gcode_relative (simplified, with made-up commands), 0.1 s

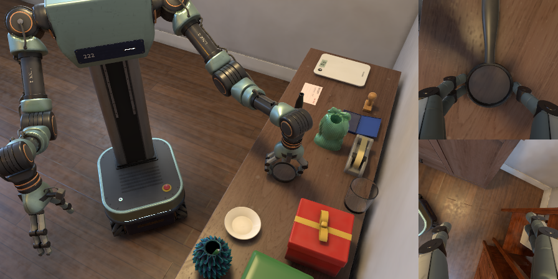R 645 -241 92, 33 14 -93, 88 -40 26, 126, tips 0 -75 146, 12 74 147, -12 74 147. L 601 465 23, -6 4 -100, 48 88 1, 77, tips 0 50 146, 12 -44 147, -12 -45 146. Camera 1225 7 964, -65 20 -73, 30 95 0

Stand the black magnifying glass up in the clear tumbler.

T2 G91 G1 X3.2 Y3.0 Z14.2 A0.6 B-1.4 C1.3 S61.9
